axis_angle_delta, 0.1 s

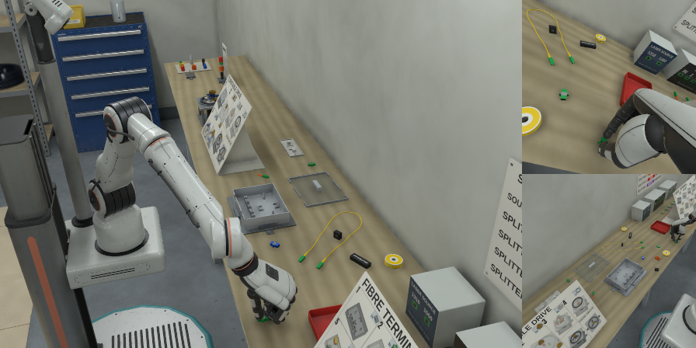R 411 -481 24, -16 15 -98, 95 -23 -19, 0, tips 21 52 177, 22 82 178, 9 62 96, -14 58 86, -30 57 77. Base. Camera 189 -1406 952, 21 85 -48, 97 -25 -4

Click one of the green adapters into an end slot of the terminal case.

position: -0.1 0.2 1.0; rotation: 0.25 0.94 0.25 0.3; thumb: 0.0 0.7 -0.2; index: 0.0 -0.5 -0.1; middle: 0.0 0.1 -0.2; ring: 0.0 0.1 -0.1; little: 0.1 0.0 0.0
base: 0.0 0.0 0.0
